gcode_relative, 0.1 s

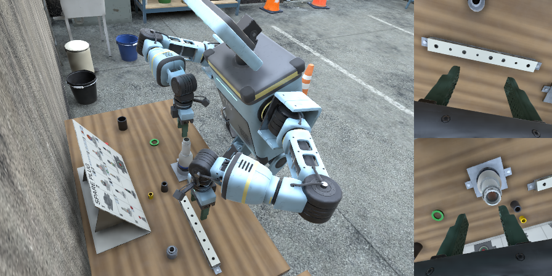R 345 19 232, 0 0 -100, 8 100 0, 46. L 411 337 171, 1 0 -100, 0 -100 0, 67. Base. Camera 669 788 954, -37 -64 -67, -90 43 8

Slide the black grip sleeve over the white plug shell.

T1 G91 G1 X10.4 Y-19.9 Z-0.9 A0.1 B0.0 C7.2 S46.4
